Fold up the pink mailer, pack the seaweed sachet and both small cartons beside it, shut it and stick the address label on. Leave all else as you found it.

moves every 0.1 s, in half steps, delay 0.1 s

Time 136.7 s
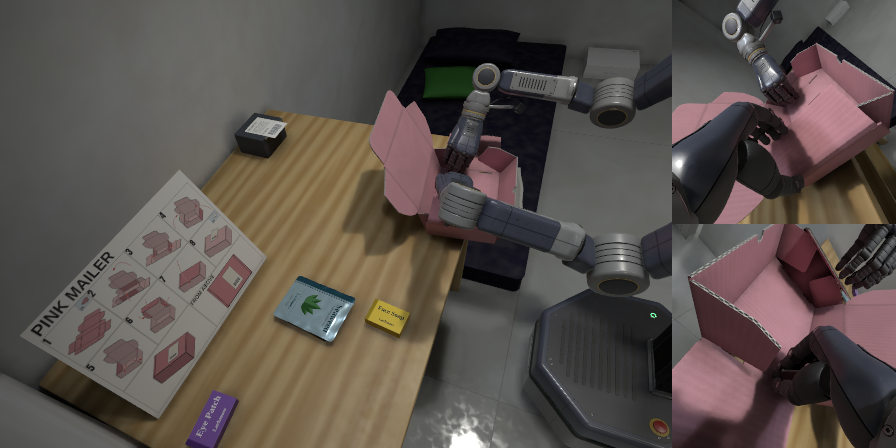C549 R562706469481598505468499405000t515540624i520549625m504551625r488551622l472553609e648666469 L544685414485595528467522408058t515490624i521416625m504417625r487416622l473414609e606671359

R501520502i499478489r500497500l500497500 L496546512505502502500
Rt508535480 L497554508506502498500
Rt507534480 L499554503507502497500i500510500
Rm500492496r501493497 L499546498i500514501
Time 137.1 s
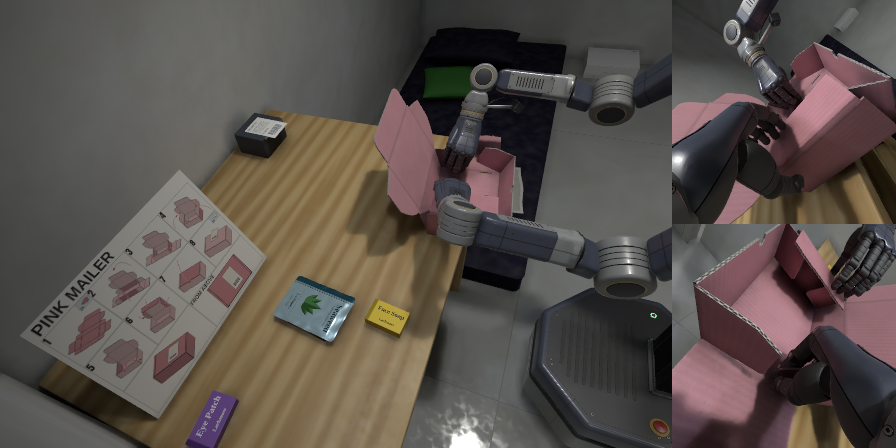C549 R561706469482598505468498405000t515541623i520548625m505550624r487549623l472549610e646665469 L543691417485591538465531412064t515490624i521406625m504414624r487416622l473414609e608672358

Rt506536479 Li500517501
Li500520501m500506502
Rt506537479 Li501522500m500507502
Li501524499m500508502
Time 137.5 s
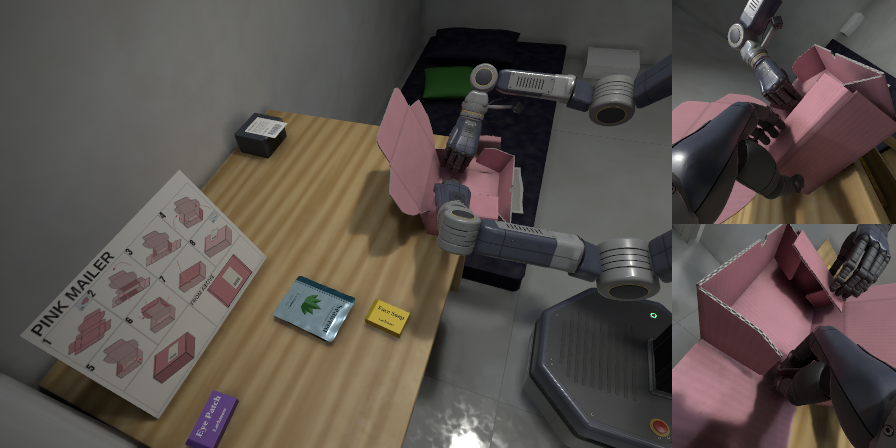C549 R561706469482598504468498405000t515540624i520547625m504549624r487548622l472549609e646665469 L544692417485590542465534413066t515490624i520406625m504412624r487416622l473414609e609673358

Li501526499m501508502
Li501527499m501509502
Li501527498
R503512503t502522491i499488495m501496498r501497499 Li501528498m500509501
R502498504t500502500i500499500m500499500r500499500 Li501528497
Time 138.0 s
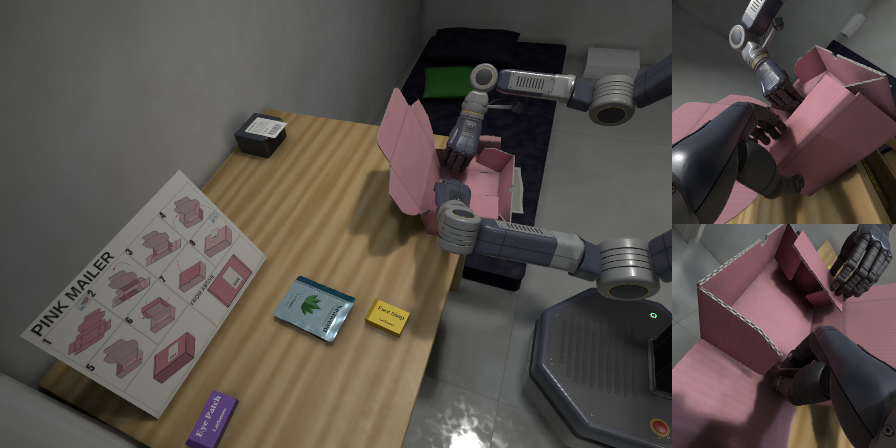C549 R561706469482598504468498405000t515540624i520547625m504549624r487548622l472549609e646665469 L544691418485590542465535413062t515490624i520410625m504415626r487416622l473414609e609673358

R500486504502500499500t500499500i500501500m500501500r500501500l500502500 L498530496i501529497
R495476504504500505500t500498499i499503500m500503499r500503500l500503500 L501514497483498501500i501530497
R492470506504500509500t500497499i500507501m500504499r500503499l500504500 L503498497i500530496m500509500
R492468506504500509500t501495499i500511500m500508500r499509499l500509500 L506488493484498502500
